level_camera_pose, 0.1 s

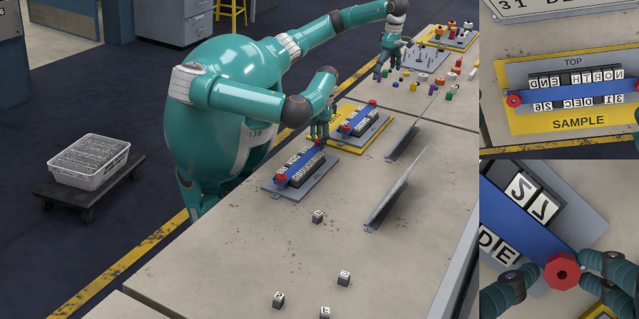R 314 888 1660, 1 100 0, -21 1 98, 32, tips 0 -25 145, 12 24 146, -12 24 147. L 563 706 1879, 0 100 0, -66 0 -75, 126, tips 0 75 145, 12 -74 147, -12 -74 147. Base. Camera 954, 2 51 86, 100 -4 0
R579722665501600500479501598032t500500500i500500500m500500500 L641676720500600500434500425126t500500500i500500500m500500500 B500500500

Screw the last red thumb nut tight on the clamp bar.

R579722665501600499435501576033 L641677720
